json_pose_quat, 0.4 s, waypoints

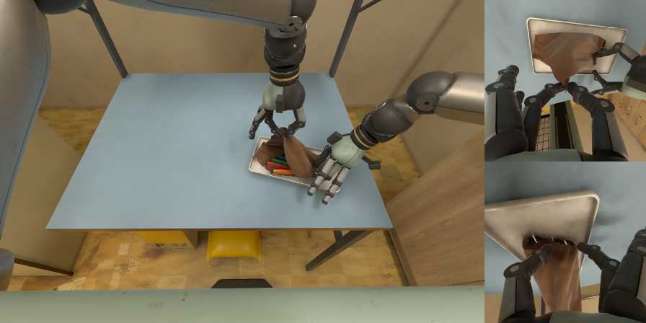R 471 -228 36, 2 42 -91, -95 30 11, 39, tips 0 -29 145, 23 102 129, 0 27 147, -23 101 131. L 510 -111 157, -10 -13 -99, -28 -95 15, 0, tips 0 11 145, 23 -78 145, 0 -5 147, -23 -77 145. Base. Camera 127 -3 575, 57 0 -82, -1 -100 0
{"right": {"position": [0.471, -0.228, 0.036], "rotation": [0.133, -0.570, 0.794, 0.167], "gripper": 0.039, "thumb": [0.000, -0.029, 0.145], "index": [0.023, 0.102, 0.129], "middle": [0.000, 0.027, 0.147], "ring": [-0.023, 0.101, 0.131]}, "left": {"position": [0.510, -0.111, 0.157], "rotation": [0.069, 0.986, -0.146, -0.039], "gripper": 0.000, "thumb": [0.000, 0.011, 0.145], "index": [0.023, -0.078, 0.145], "middle": [0.000, -0.005, 0.147], "ring": [-0.023, -0.077, 0.145]}, "base": [0.000, 0.000, 0.000]}

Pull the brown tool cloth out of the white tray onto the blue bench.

{"right": {"position": [0.471, -0.220, 0.037], "thumb": [0.000, -0.030, 0.145], "index": [0.023, 0.102, 0.130], "middle": [0.000, 0.028, 0.147], "ring": [-0.023, 0.103, 0.128]}, "left": {"position": [0.510, -0.111, 0.156], "rotation": [0.066, 0.986, -0.146, -0.039], "thumb": [0.000, -0.015, 0.130], "index": [0.023, -0.079, 0.145], "middle": [0.000, 0.032, 0.119]}}
